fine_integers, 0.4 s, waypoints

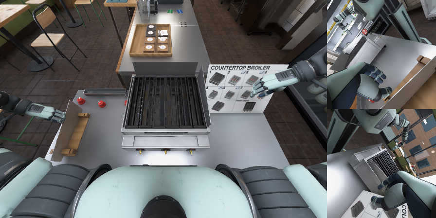R 383 -373 1038, 10 0 -100, -1 100 0, 13, tips 13 22 104, 13 57 106, 5 37 63, -8 34 55. L 337 528 883, 0 -1 -100, 1 100 -1, 22, tips 13 -22 104, 18 -57 105, 3 -56 105, -10 -57 102. Base. Head 0 60. Camera 119 1 1388, 49 0 -87, 0 -100 0
38265,-37282,103767,-146,30442,-18,1251,1290,2171,10394,1311,5672,10565,486,3693,6279,-803,3369,5540,33737,52792,88311,-127,-31390,222,2158,1278,-2244,10388,1788,-5688,10508,275,-5635,10473,-1041,-5663,10176,0,0,0,16,10510

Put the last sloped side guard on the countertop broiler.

38255,-37372,103737,-147,30446,-16,1261,1286,2181,10394,1297,5686,10567,481,3684,6260,-806,3405,5454,33735,54192,85711,-59,-31428,122,2184,1288,-2233,10380,1791,-5689,10506,278,-5641,10470,-1039,-5668,10173,-30,23,3,23,10504
